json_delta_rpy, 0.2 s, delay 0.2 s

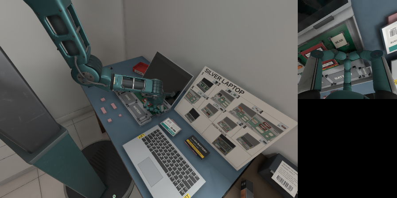R 329 -223 808, 0 0 -100, -98 -19 0, 9, tips 0 -13 135, 11 6 136, -11 6 135. Base. Camera -140 -401 1419, 63 29 -72, 49 -87 8

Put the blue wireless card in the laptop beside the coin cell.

{"arm": {"position": {"x": -7.4, "y": 4.0, "z": 7.6}, "grip": 0.13}}
